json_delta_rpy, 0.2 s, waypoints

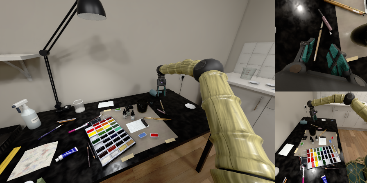R 884 -525 138, -21 1 -98, 41 91 -8, 50. Base. Camera 137 -30 561, 86 -29 -42, -32 -95 0

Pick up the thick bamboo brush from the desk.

{"arm": {"position": {"x": 7.5, "y": -15.7, "z": -30.9}, "rotation": {"roll": 4.6, "pitch": 3.7, "yaw": 2.1}}}
